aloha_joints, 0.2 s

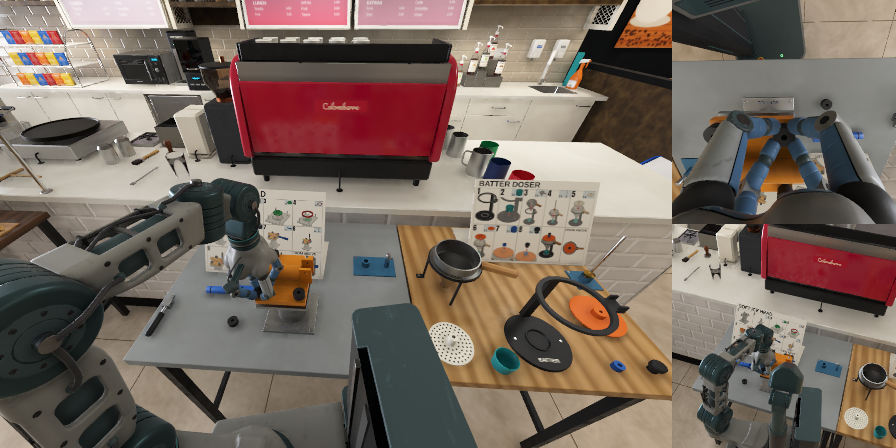R joints 12 107 4 103 0 73 -62, 60 -329 200, 0 0 -100, 55 -84 0, 21, tips 0 -19 156, 20 0 157, 0 20 157, -20 0 156. Torso joints 561. Base. Head -98 39. Camera -72 79 723, -10 -77 -64, -99 13 0
[0.206, 1.864, 0.066, 1.806, 0.007, 1.270, -1.084, 0.13, 0.000, -0.019, 0.156, 0.020, 0.000, 0.157, 0.000, 0.020, 0.157, -0.020, 0.000, 0.156, 0.561, 0.000, 0.000, 0.000, -1.704, 0.689]

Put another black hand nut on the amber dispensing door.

[0.241, 1.834, 0.050, 1.824, 0.006, 1.268, -0.616, 0.04, 0.000, 0.006, 0.141, -0.020, 0.000, 0.128, 0.000, -0.021, 0.125, 0.018, 0.000, 0.128, 0.561, 0.000, 0.000, 0.000, -1.703, 0.689]
